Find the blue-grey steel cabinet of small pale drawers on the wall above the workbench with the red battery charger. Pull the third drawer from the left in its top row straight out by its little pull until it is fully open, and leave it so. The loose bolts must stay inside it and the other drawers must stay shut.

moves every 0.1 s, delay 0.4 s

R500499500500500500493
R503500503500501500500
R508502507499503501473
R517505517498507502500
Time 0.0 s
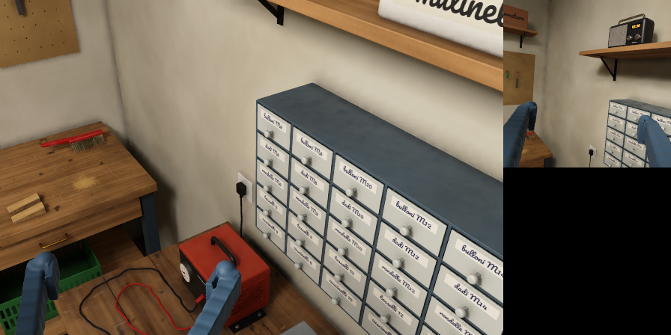C534 R465608354503508600600503497190e397528296

R528507527497511504473
R535509534496514505500
R538511536495515505471
R540511536495516505500
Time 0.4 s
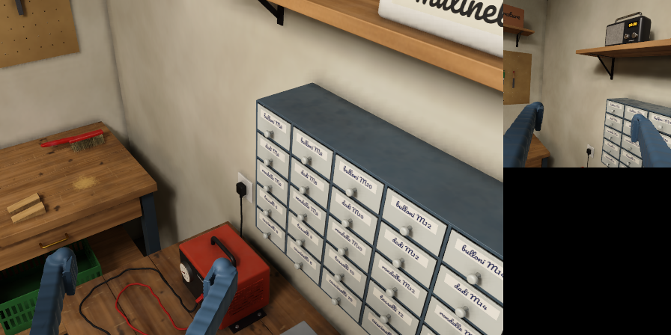C534 R467609356505509599600504494163e396528296

R540511536495517505472
R538511534495517505500
R535510531495516504500
R532509528495515504478
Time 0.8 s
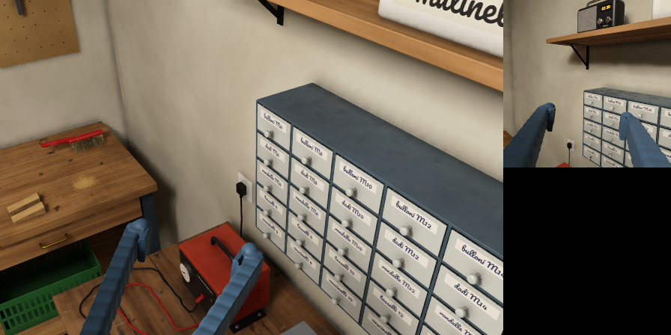C534 R484614373524515596596511474118e388525307

R531507527496514503500
R528507526496513503500
R528508525496513503478
R528507524497513503500
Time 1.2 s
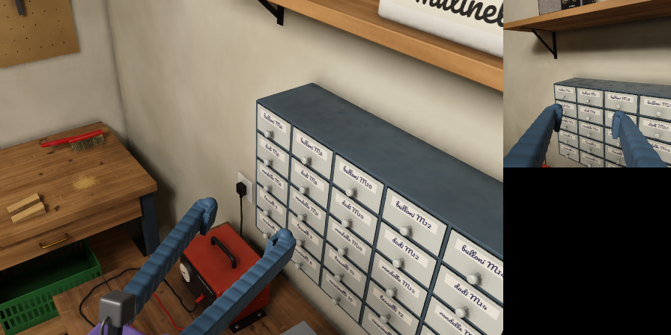C534 R500620388541524588588515455080e378524314

R527506524497512503500
R527507524497512503494
R527507525497512503500
R526507525497511503500
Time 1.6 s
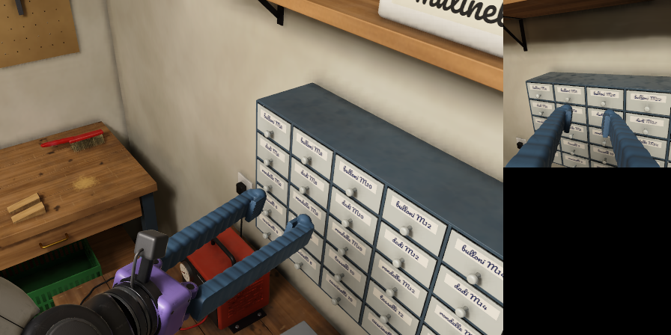C534 R512623399553530579579517441052e372524316

R527507524497511503500
R527507523497511503500
R522505521498509503500
R513503514499506502500
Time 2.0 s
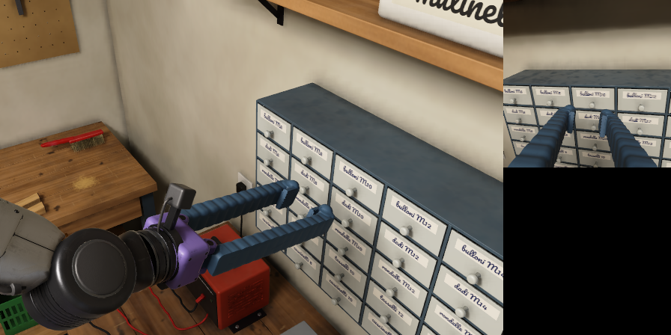C534 R522626408562535570569517430046e372524317

R507501506
hold
hold
hold
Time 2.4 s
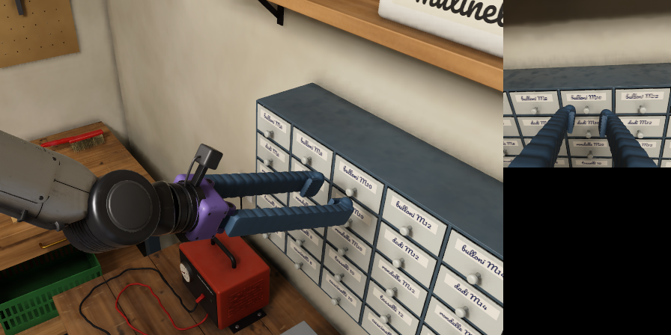C534 R532630418570542558557517420046e378524321

hold
hold
R499498500
R499497499
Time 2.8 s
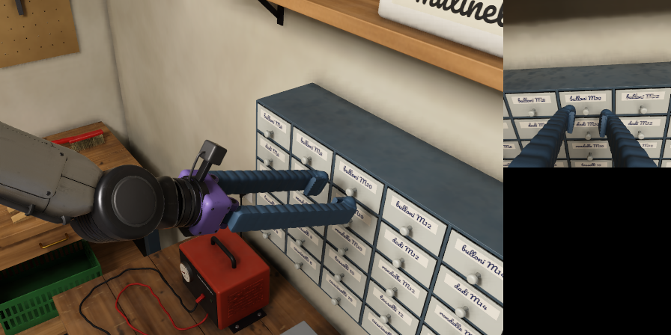C534 R533630419570542558557517419046e379524321

hold
hold
hold
R504502505
